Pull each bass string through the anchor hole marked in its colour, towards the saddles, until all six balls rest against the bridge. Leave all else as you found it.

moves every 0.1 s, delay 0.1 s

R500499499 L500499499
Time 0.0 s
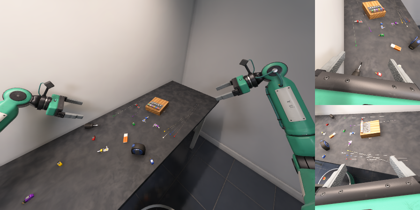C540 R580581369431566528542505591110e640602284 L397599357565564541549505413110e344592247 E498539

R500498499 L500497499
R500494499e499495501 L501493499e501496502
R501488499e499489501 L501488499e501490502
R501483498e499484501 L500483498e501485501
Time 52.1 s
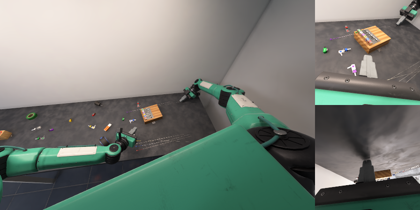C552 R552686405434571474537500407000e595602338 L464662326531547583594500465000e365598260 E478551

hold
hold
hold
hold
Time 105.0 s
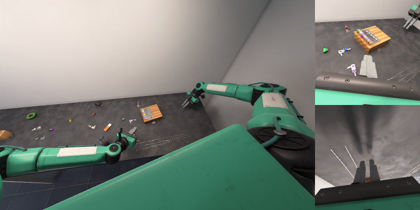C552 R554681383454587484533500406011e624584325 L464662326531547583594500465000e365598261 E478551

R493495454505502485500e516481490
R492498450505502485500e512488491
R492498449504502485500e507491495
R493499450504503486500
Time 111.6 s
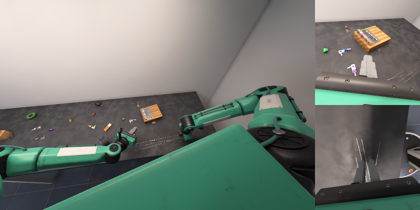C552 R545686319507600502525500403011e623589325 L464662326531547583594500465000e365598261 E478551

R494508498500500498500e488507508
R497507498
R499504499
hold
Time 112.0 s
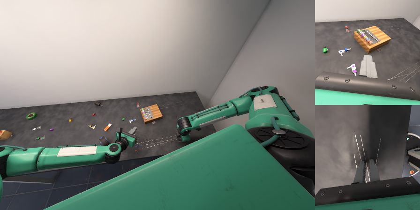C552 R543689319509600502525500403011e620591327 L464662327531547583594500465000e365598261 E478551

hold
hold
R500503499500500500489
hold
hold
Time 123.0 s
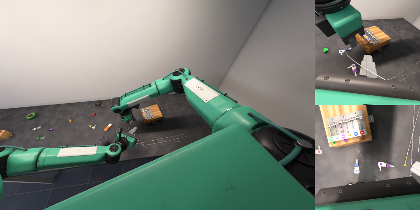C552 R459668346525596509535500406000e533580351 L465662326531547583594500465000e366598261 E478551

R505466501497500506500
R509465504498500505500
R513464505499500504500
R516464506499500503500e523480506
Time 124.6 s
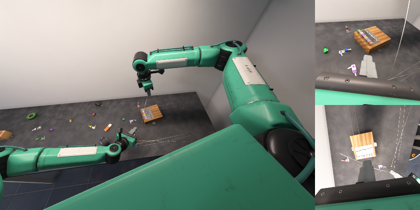C552 R490619363509600503535500406000e579556354 L464663326531547583594500465000e366599260 E478551

R527488516
R525489514
R521491512500500500500
R515493508
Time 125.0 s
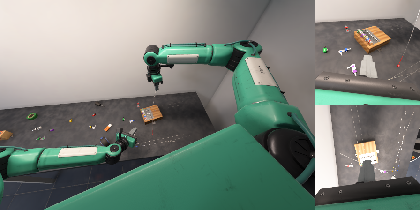C552 R501615370508600503535500406000e589555351 L464663326531547583594500465000e366599260 E478551

R509495505
hold
hold
hold
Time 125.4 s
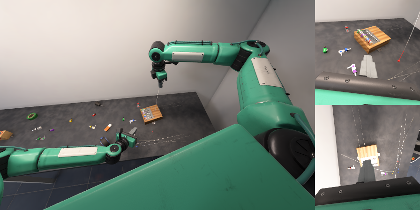C552 R504613372508600503535500406000e591554350 L464663326531547583594500465000e366599261 E478551

hold
hold
R499499498
hold
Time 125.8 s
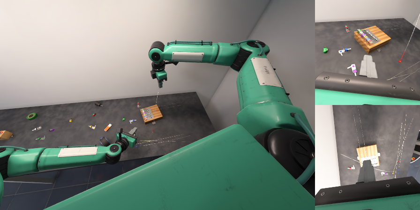C552 R504614372508600503535500406000e591554350 L464663326531547583594500465000e366599261 E478551

hold
hold
hold
hold
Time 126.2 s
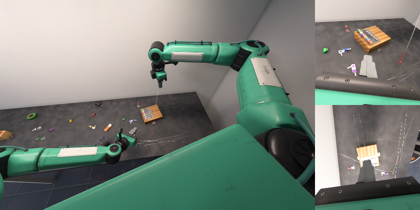C552 R504614372508600503535500406000e591554350 L464663326531547583594500465000e366599261 E478551

hold
hold
hold
hold
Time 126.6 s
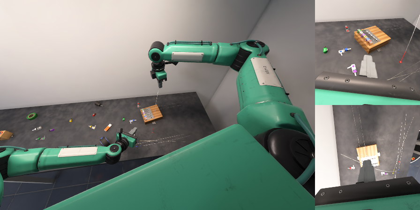C552 R504614372508600503535500406000e591554350 L464663326531547583594500465000e366599260 E478551

hold
hold
hold
hold
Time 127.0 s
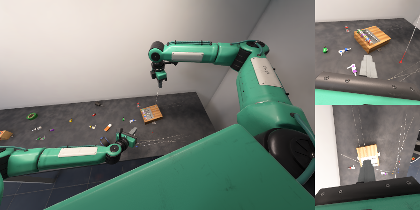C552 R504614372508600503535500406000e591554350 L464663326531547583594500465000e366599261 E478551

R499503501
R498508503
R496514505
R494519507
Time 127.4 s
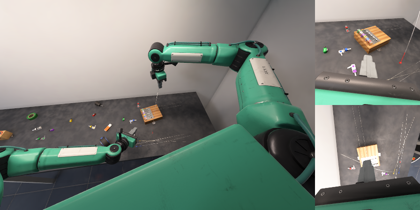C552 R503616373508600503535500406000e589556351 L464663326531547583594500465000e366599261 E478551

R494523508500499501500
R493524509500499501500
R494524509
R496522507
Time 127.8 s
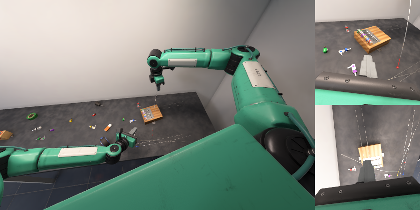C552 R500627378508600503536500407000e585562352 L464663326531547583594500465000e366599260 E478551

R505521502
R514519497500502501500e509505497
R524517491500503501500e520505493
R531515488500504500500e527506490
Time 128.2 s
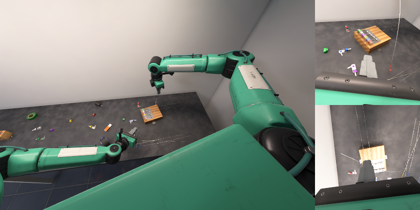C552 R504636378507600502534500406000e590565350 L465663326531547583594500465000e366599260 E478551

R533515486500504500500e527506489
R532514487500504500500
R532515487500504500500
R532517486500504500500
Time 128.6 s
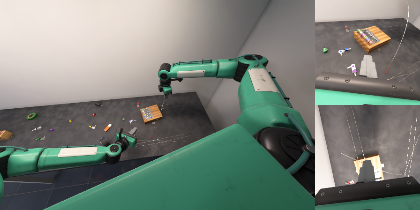C552 R518643373507600502528500404000e603567345 L464663326531547583594500465000e366599261 E478551

R530518487
R528520489
R527522489
R527524489
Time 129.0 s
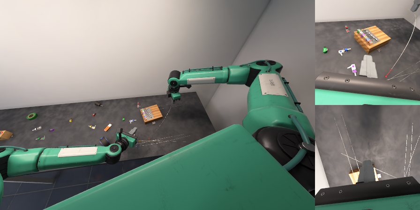C552 R531652368507600502526500403000e613570338 L464663326531547583594500465000e366599261 E478551

R527524489500499501500
R526523490
R525523491500499500500e512502490
R525524491500498500500
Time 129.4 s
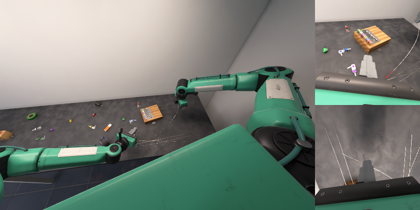C552 R543663364506600502527500404000e620572332 L464663326531547583594500465000e365599261 E478551

R522525494500497500500
R519526495500497500500
R517525497500496500500
R516524497500496500500
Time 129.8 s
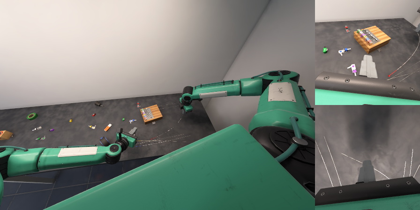C552 R552675362506600502531500405000e624574329 L464663326531547583594500465000e366599261 E478551

R515523498500496500500
R514522499500497500500
R512517500501498500500
R508512500
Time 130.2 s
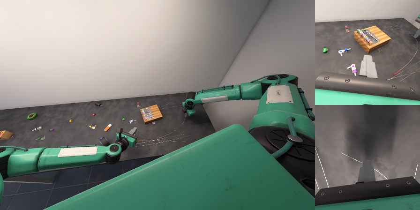C552 R559686362505600502536500407000e624577327 L464663326531547583594500465000e365599261 E478551

R506508500
R503504500500500500511
R501501500
hold
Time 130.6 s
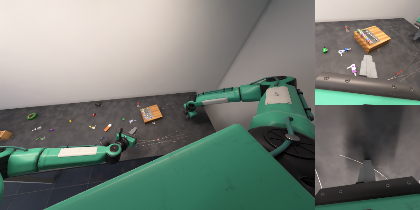C552 R561689363505600502536500407009e624578327 L464663326531547583594500465000e365599261 E478551

hold
hold
R500497499
R500495499
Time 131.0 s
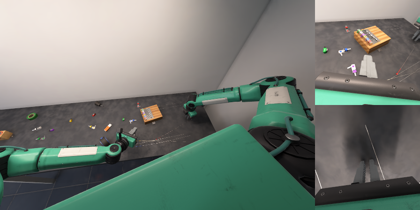C552 R561689363505600502536500407011e625578327 L464663326531547583594500465000e365599261 E478551

R501493499
R501492499
R501493500
R500495499
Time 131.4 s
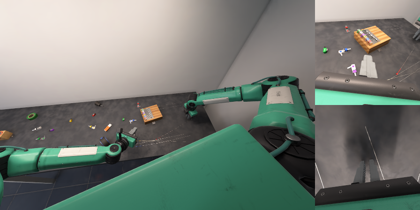C552 R562687363505600502536500407011e626577326 L464663326531547583594500465000e365599261 E478551

R500497499
hold
hold
hold
R501494497500498500500e500496501
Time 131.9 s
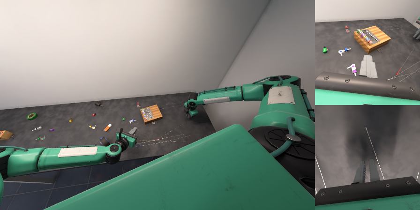C552 R562686363505600502536500407011e626576326 L464663326531547583594500465000e365599261 E478551

R503490495500496500500e503492499
R509488493500494500500
R514490491500493500500
R516499490500493500500
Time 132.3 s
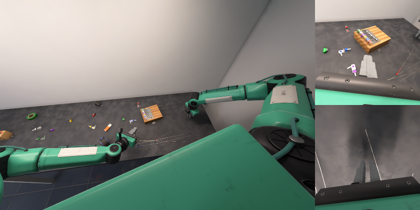C552 R565682361505600503543500410011e630572323 L464663326531547583594500465000e366599261 E478551

R514508490500493500500
R509511493
R503509496
R500504498
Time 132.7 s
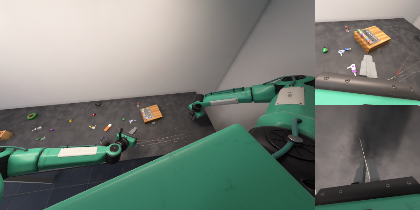C552 R570686358505600503549500413011e631573321 L464663326531547583594500465000e365599261 E478551

hold
hold
hold
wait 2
R499499500
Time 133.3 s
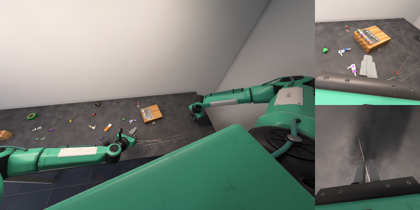C552 R570686358505600503549500413011e631573321 L464663326531547583594500465000e365599261 E478551

hold
hold
hold
R497501500500499500500
R494503501500498500500
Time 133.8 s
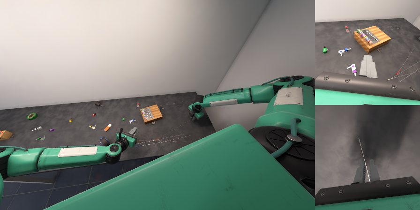C552 R570687359505600503550500413011e631573322 L464663326531547583594500465000e365599261 E478551

R494506501500498499500
R495508500500498499500
R497506499
R499503499
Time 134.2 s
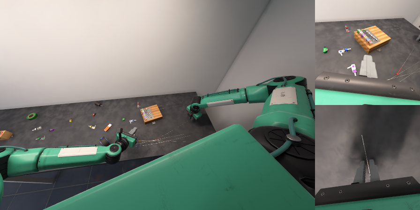C552 R568690359506600503552499415011e628576324 L464663326531547583594500465000e366599261 E478551

hold
hold
hold
R501501499500500500489
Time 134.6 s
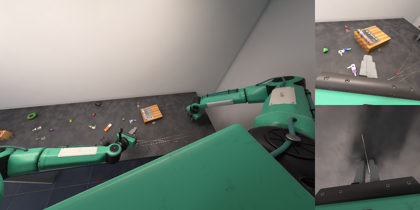C552 R568690360505600503552500415011e628576324 L464663326531547583594500465000e366599261 E478551

hold
hold
R500501498
hold
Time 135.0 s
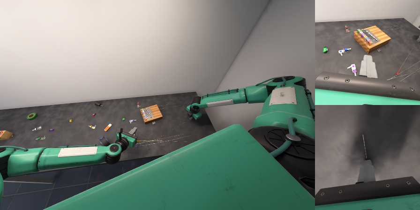C552 R568690360505600503552500415000e628576324 L464663326531547583594500465000e366599261 E478551

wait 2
R500500498
R500497498
R499492499
R498486500
